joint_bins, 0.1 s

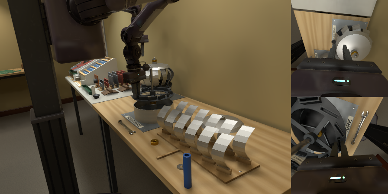R joints 102 0 -121 115 -57 -2 92, 295 26 893, 0 1 -100, -94 -34 -1, 9. L joints 131 53 -139 96 -74 22 36, 496 358 1048, 0 0 -100, 100 0 0, 22. Torso joints 782. Base. Camera -114 -897 1183, 42 86 -29, 88 -46 -8

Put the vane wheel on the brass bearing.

125 127 126 126 130 126 127 0 129 128 128 128 127 129 128 50 126 128 128 128
